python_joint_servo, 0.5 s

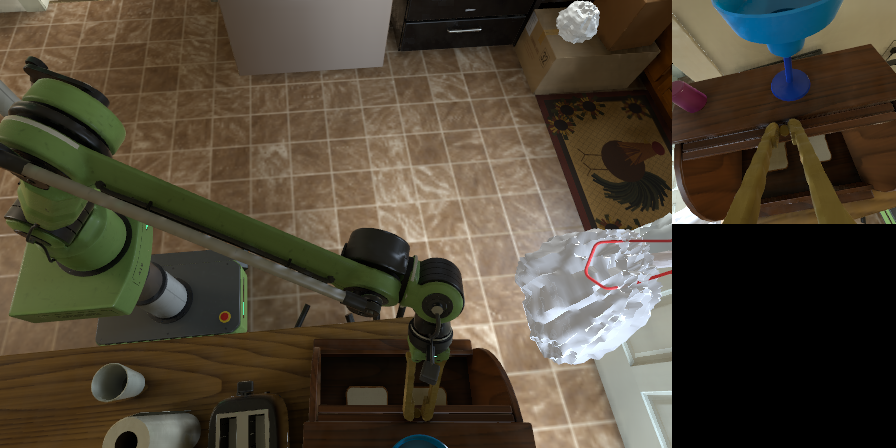R joints 23 37 108 -39 79 -103, 806 -488 268, -8 -64 -76, -99 10 1, 14. Torso joints 245. Camera 655 -464 1035, 5 42 -91, 100 -10 1
arm.servo_j([0.396, 0.653, 1.889, -0.681, 1.382, -1.796])
arm.gripper.move(0.014)
torso.move(0.245)

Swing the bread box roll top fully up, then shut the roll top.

arm.servo_j([0.357, 0.649, 1.938, -0.739, 1.390, -1.759])
arm.gripper.move(0.009)
